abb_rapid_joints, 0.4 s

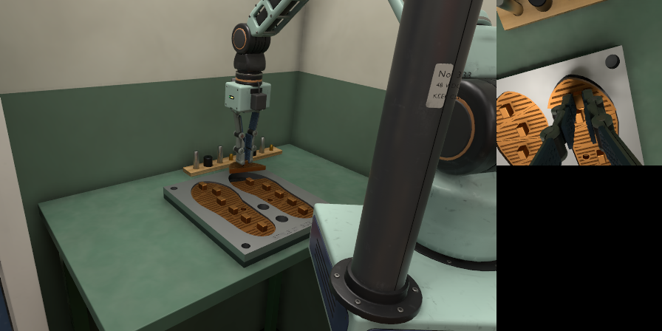R joints -17 41 17 92 -15 49 2, 500 261 938, -1 0 -100, 61 -79 -1, 12. Torso joints 398. Base. Camera -376 280 1284, 92 -3 -39, -1 -100 5
MoveAbsJ [-16.5,41.0,17.5,92.4,-14.7,49.2,2.2], vmax, fine, tool0;
g_MoveTo 12.4;
Set_torso [398.0];
Set_base [0.0,0.0,0.0];

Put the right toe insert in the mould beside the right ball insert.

MoveAbsJ [-16.7,42.0,17.2,92.9,-15.0,47.6,2.3], vmax, fine, tool0;
g_MoveTo 0.0;
